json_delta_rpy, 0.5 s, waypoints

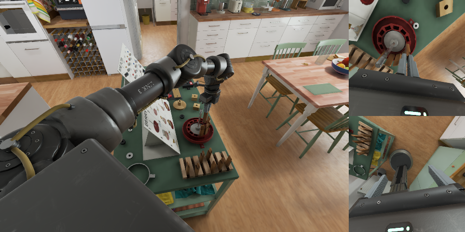R 321 -216 494, 0 0 -100, 0 -100 0, 110. L 688 278 161, 0 0 -100, 98 -20 0, 5. Base. Head 38 46. Camera 113 50 735, 54 43 -72, 62 -78 0

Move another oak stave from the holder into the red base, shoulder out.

{"right": {"position": {"x": -0.7, "y": -0.7, "z": -0.1}}, "left": {"position": {"x": 2.3, "y": -3.7, "z": -8.8}, "grip": 0.00}, "base": {"forward": -0.1, "left": 0.0, "turn_left": 0.0}}
